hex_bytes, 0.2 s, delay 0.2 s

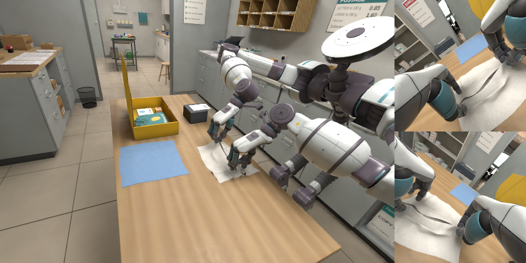R 137 468 724, -4 100 -2, -90 -4 -44, 0, tips 23 55 150, 24 73 154, 6 65 151. L 203 489 567, -4 100 -2, 94 4 35, 18, tips 21 -32 153, 23 -85 155, 9 -54 92. Base. Camera 525, 4 52 86, 100 -7 0

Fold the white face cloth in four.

800800800800800800FFF8008008008008008008008008007F5800860800800800D22800800800800800800800800800800800800
